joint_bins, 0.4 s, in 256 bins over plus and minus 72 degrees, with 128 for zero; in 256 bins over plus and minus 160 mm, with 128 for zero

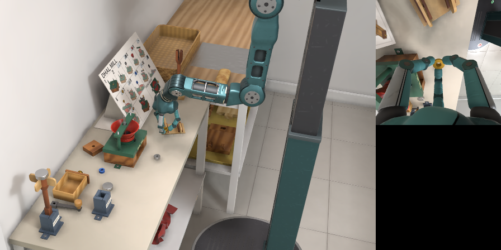R joints -7 -5 102 -28 -67 -134, 405 -6 92, 0 -1 -100, -83 56 -1, 19, tips 0 -17 152, 16 9 152, -16 9 152. Torso joints 837. Base. Camera -31 1494 1229, 18 -79 -58, -97 -25 4

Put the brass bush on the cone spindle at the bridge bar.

121 146 131 132 109 116 9 128 128 128 128 128 128 128 128 128 128 128 128 128
